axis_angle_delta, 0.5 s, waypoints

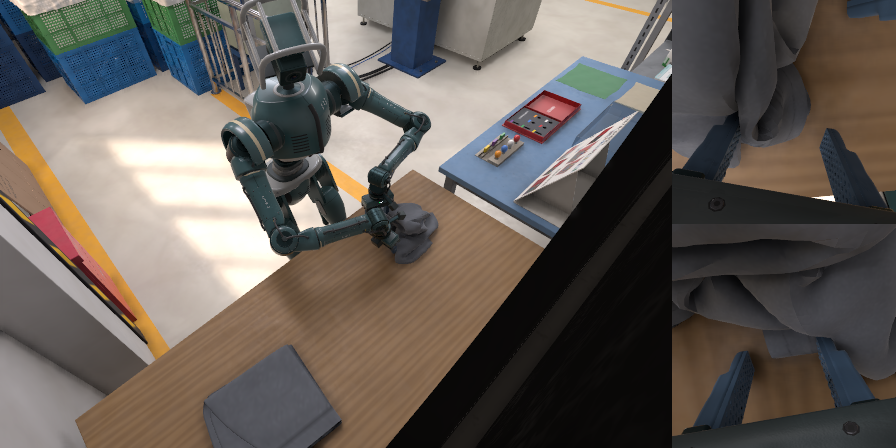R 447 17 815, 1 32 -95, 100 -4 0, 53. L 339 87 827, 0 0 -100, -40 -92 0, 64. Base. Camera 937 -690 1945, -47 44 -76, 72 69 -5

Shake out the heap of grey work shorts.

right position: -0.1 0.3 -0.7; rotation: 0.01 -0.93 -0.37 6.1; gripper: 5.4
left position: -0.6 -0.2 1.7; rotation: 0.93 -0.38 0.01 6.6; gripper: 4.6
base: 0.0 0.0 0.0
